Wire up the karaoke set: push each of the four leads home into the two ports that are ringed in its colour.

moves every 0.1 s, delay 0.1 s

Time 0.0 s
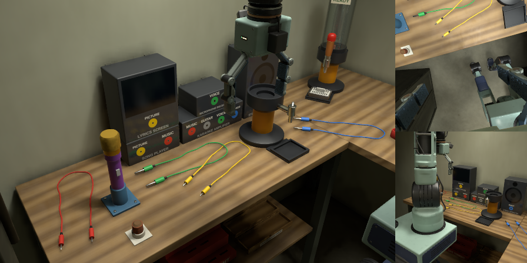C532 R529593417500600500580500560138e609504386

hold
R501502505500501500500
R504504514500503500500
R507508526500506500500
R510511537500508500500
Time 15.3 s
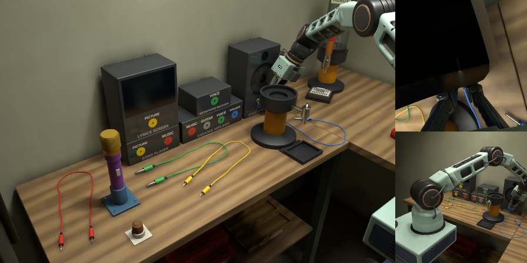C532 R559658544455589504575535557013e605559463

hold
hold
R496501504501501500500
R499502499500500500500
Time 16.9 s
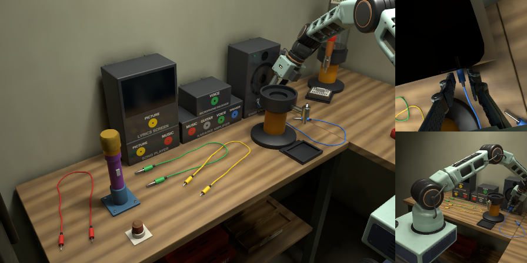C532 R560656543456590505575534557028e605556462

R513478498505482494500
R520484495508476493500e500490495
R528491491509472493500e505488494
R540497487509473494500
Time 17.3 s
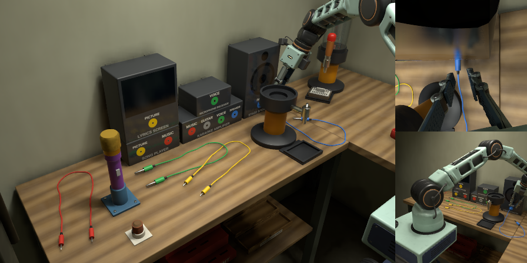C532 R570647541464593501553519583028e607550459

R549500485509475495500
R551505484509477496500
R547509485508478497500
R536509489506483498500
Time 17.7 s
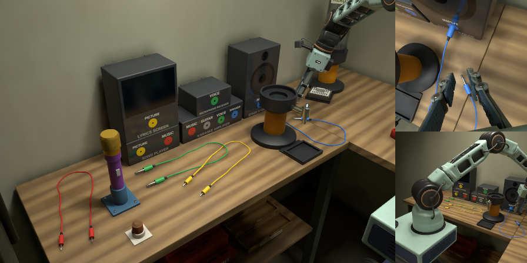C532 R591649534469595502520504598028e618541455

R524507493504489499500
R511504496502495499500
hold
hold
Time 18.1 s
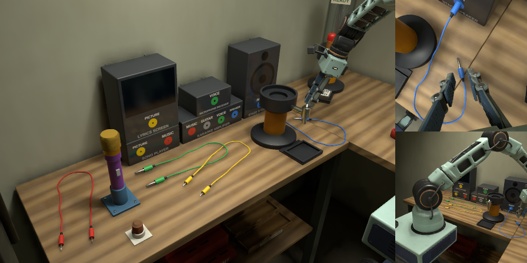C532 R598651532469595504510500599028e622540454

R500501500
hold
hold
R500507500
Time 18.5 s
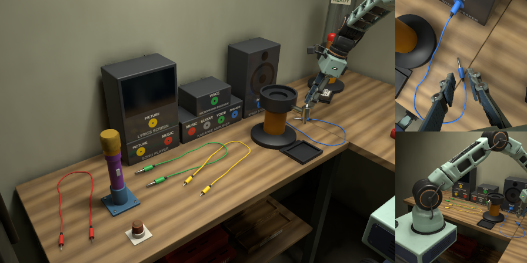C532 R598651532470595503511500599028e621540454

R500514499
R500522499500501500500
R500525498500502500500
R500524499
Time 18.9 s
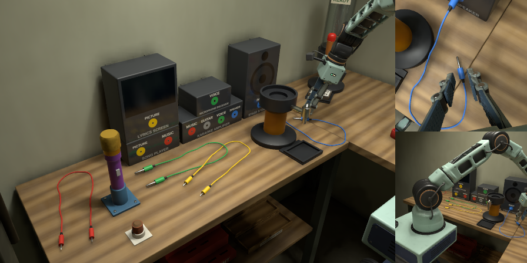C532 R598660532470595504512500599028e622543457

R500519500
R500513500
R500509500
R500505500
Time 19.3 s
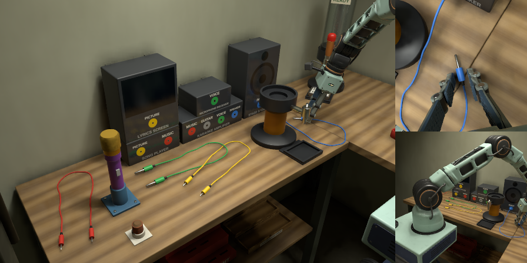C532 R598666532470595504512500599028e622547459

hold
hold
R500502500500500500490
R500502500500500500490
R500502500500500500490
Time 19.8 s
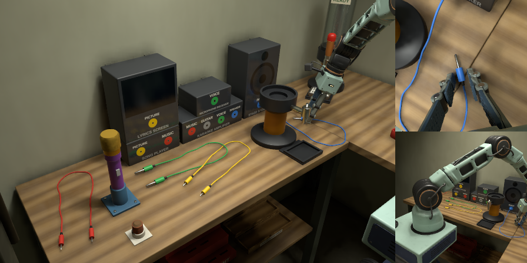C532 R598666532470595504512500599027e622547459

R499502500500500500491
R499502500500500500491
R500501500500500500493
R500501500500500500493
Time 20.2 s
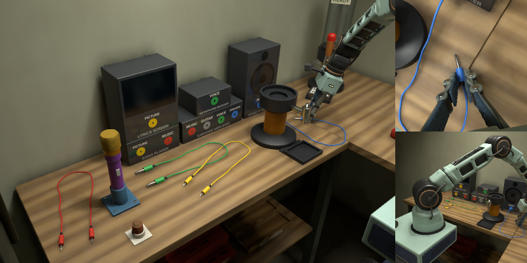C532 R598666532470595504512500599014e622547459

R500501500500500500493
hold
hold
R498491500
R495480501501499500500
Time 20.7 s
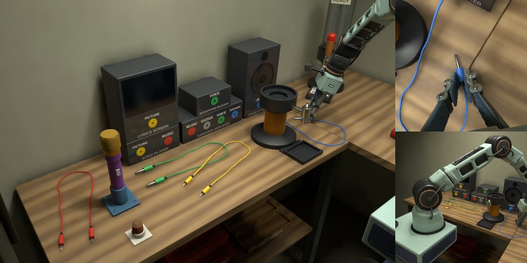C532 R598666532470595504512500599013e622547459

R484468502503496500500
R472463503504492500500
R463462504505490499500
R460463505506489499500
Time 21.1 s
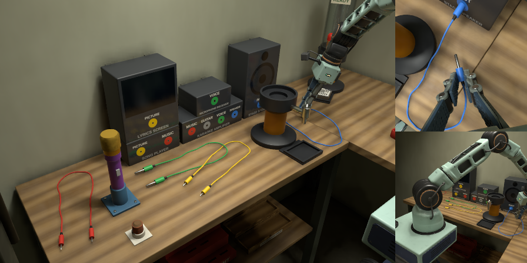C532 R589652533469595506504495600013e618539453

R458464504507489500500e482487488
R458466503507489501500e483489488
R456467500507490501500
R456469496508492502500
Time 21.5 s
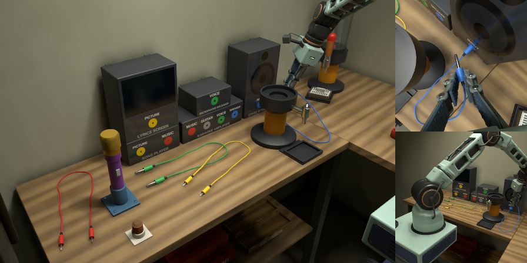C532 R571636534468594511488484598013e610533448

R454473489509495502500
R454479482509498502500
R456486474510501502500
R459493468510505502500
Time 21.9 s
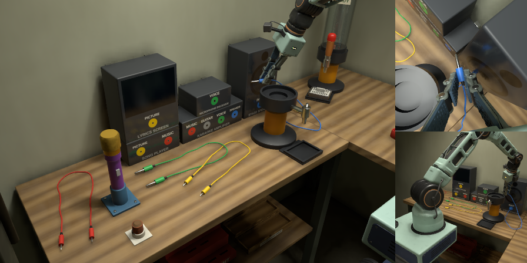C532 R550626528465591522483471594013e604524436

R462502464510511501500
R467510464510516500500
R478515471508518500500
R487518480506519500500e460501470
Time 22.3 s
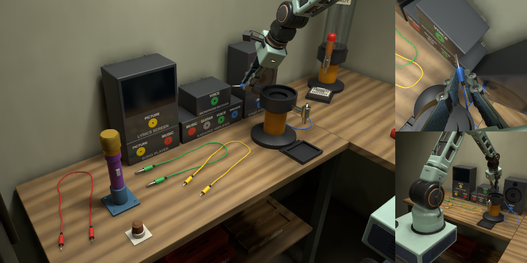C532 R536627514468587539497458591013e596518424

R493521487505520499500e454510471
R499527492505524499500e442521468
R504531496505527498500e435533465
R508534500505529498500e435545468
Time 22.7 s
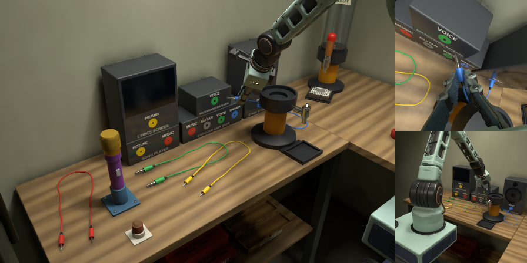C532 R534639507487582555529450582013e568526407

R511534503504530498500
R512534504504529497500
R510532504503526497500
R505524506502519498500
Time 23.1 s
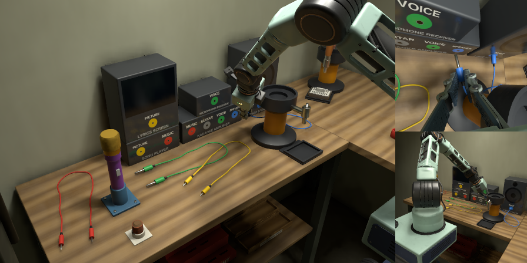C532 R538653509516579559558444560013e547550399

R501515507501512499500
R500507505
hold
hold
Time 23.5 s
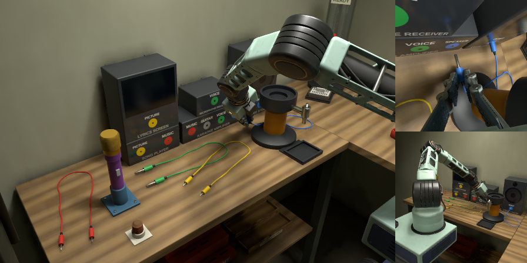C532 R539659511526578557565442549013e543557400

hold
R496502504
R493502508
R494502509
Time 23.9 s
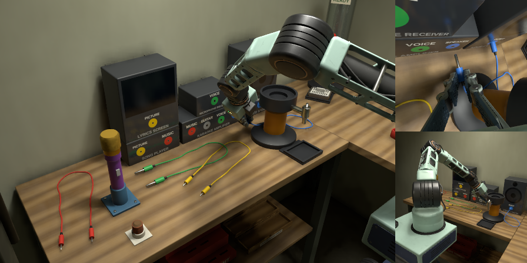C532 R538659512525578557565442550013e543558402

R496500507
R496500505
R496500504
R497500505
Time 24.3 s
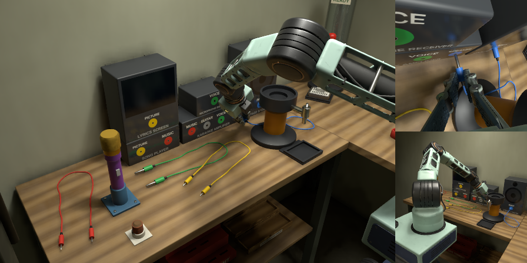C532 R536660515525578557565442550013e543560404

R497500505
R498500502
hold
hold
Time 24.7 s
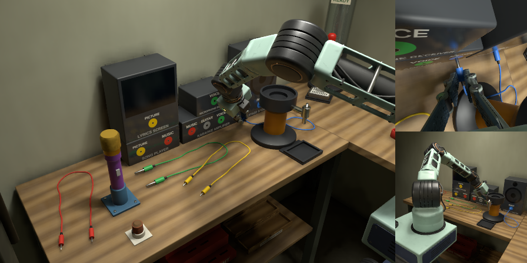C532 R535660516525578557565442549013e543561405

R495500506
R490500512501499501500
R488500515
R488499515
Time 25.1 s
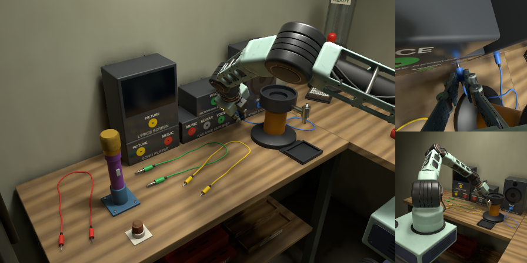C532 R533660518526578557565442549014e543563408

R485499518502498502500
R484499519504497503500
R488498513
R489498511503496503500
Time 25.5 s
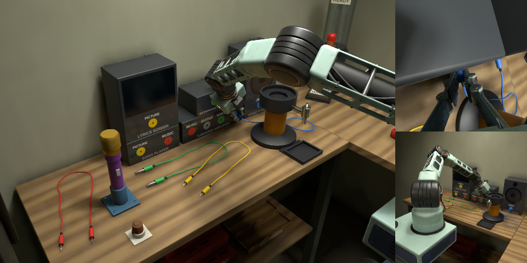C532 R531660521527578557565442549013e543565410

hold
hold
R495499505502498502500
R500500500501499501500
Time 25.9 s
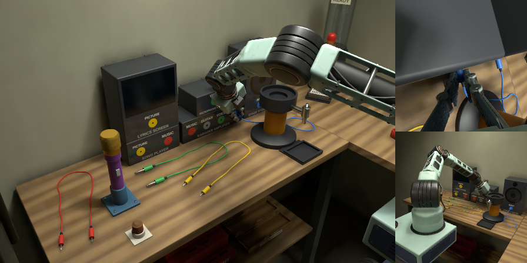C532 R531660521526578556565443549013e543564410

R501500499
hold
R500500499
hold
R500500499500500500512
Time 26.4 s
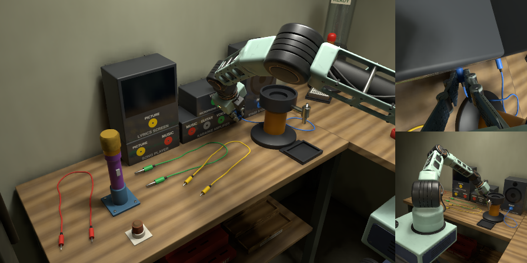C532 R531660521525578557565443549013e543563410

hold
hold
hold
R501500500
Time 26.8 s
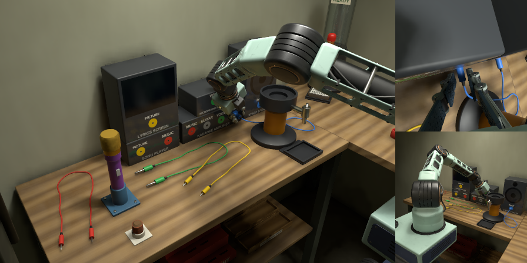C532 R531660521525578557565443549026e543563409

hold
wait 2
R498493495500500500503
R494485488500499500500
R487478477499495501500
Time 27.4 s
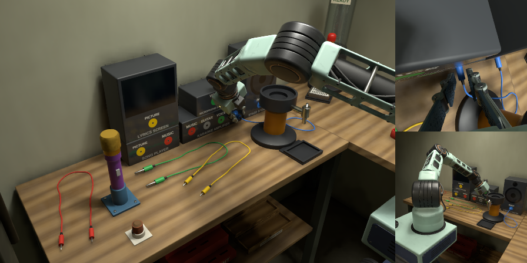C532 R530656518525578557565443550026e544561407

R480477468497491502500
R474483462494484504500
R469491460492478505500
R469496460491476505500
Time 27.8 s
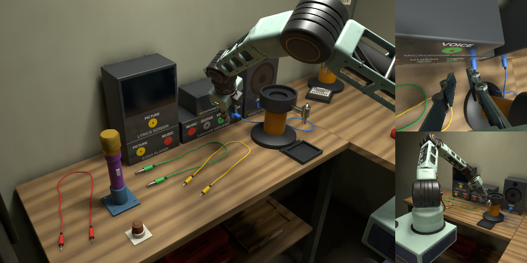C532 R519649502507583555554451568029e550544399

R467498460490475504500
R466499460489474503500
R465499460489474502500
R465498461489475502500e521486520
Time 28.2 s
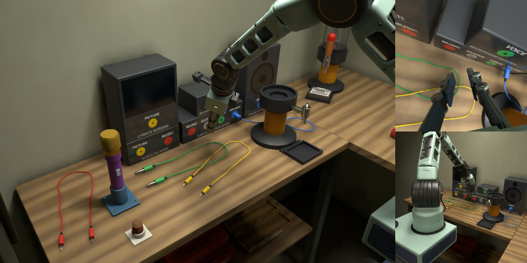C532 R505648484484590540525464590029e562532404

R465497460489475501500
R465496461489476499500
R465497462489476498500
R465501462489475497500
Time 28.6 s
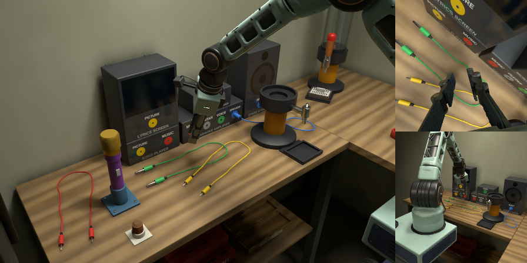C532 R489646467475595518489479597029e566531412

R466506462489474496500
R466509464489474496500
R469511468491476495500
R477510475493481496500
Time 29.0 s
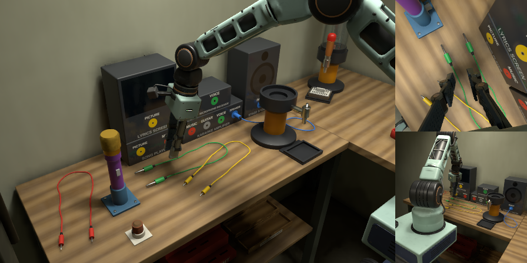C532 R475649451480598494452495587029e560542420

R485508483495487497500
R493504493498494499500
hold
hold
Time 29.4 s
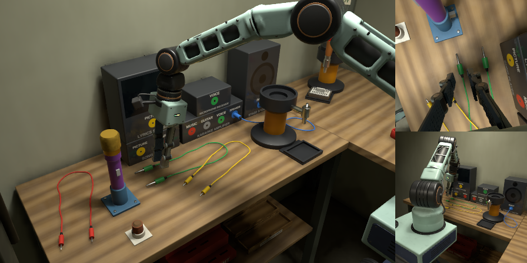C532 R471652446484598488441500581029e556549421

hold
R500507499
R499514498
R499521498
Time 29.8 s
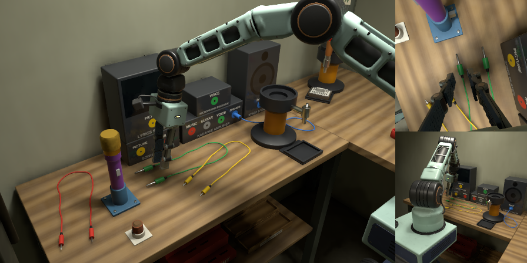C532 R471655446483598488441500581029e555550421

R498524498500501500500
R499524498
R499519499
R500513500
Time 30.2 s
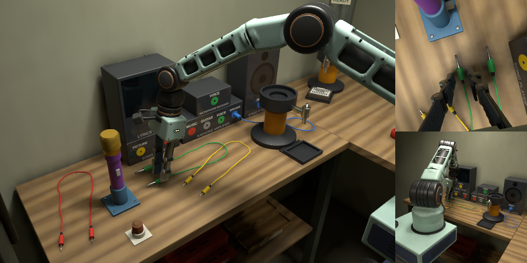C532 R470664445484598488442500582029e553555422

R500509500
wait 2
R500502500500500500490
R500502500500500500490
R500502500500500500490
hold
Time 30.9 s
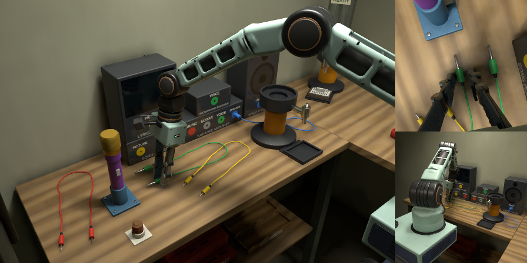C532 R470666445483598488442500582029e553556423

hold
hold
R500502500500500500490
R500501500500500500490
R500501500500500500491
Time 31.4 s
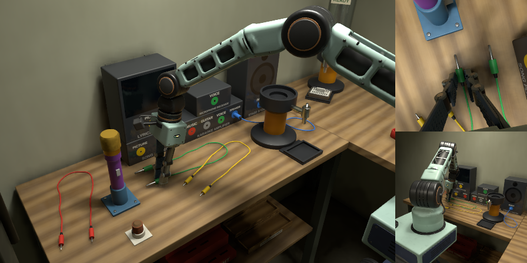C532 R470666445483598488442500582018e553556423

R500501500500500500493
R500501500500500500493
R500501500500500500493
hold
